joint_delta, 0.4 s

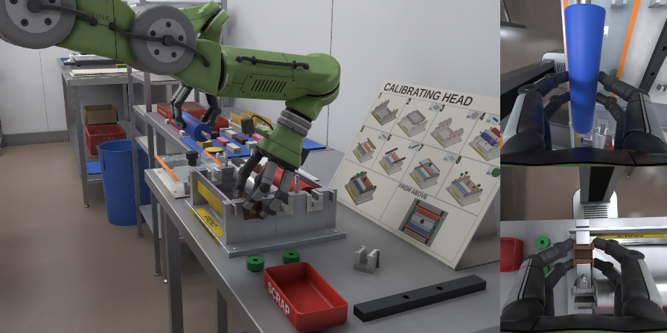R joints -9 3 60 19 126 147 41, 427 -123 67, -50 1 -87, 1 100 0, 24, tips 18 -20 146, 18 21 146, -18 20 146, -18 -21 146. L joints 12 -20 85 35 119 145 -71, 438 285 142, -21 1 -98, 98 0 -21, 36, tips 19 26 146, 18 -27 146, -18 -26 146, -18 26 146. Torso joints 846. Base. Camera 98 -925 381, 36 89 -27, 93 -38 0

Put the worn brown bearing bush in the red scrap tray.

R501481579460460549461485t500514495i500481493m500481493r500518493 L500500503499498502499485t500464482i499549470m499549469r499453472 B500500500
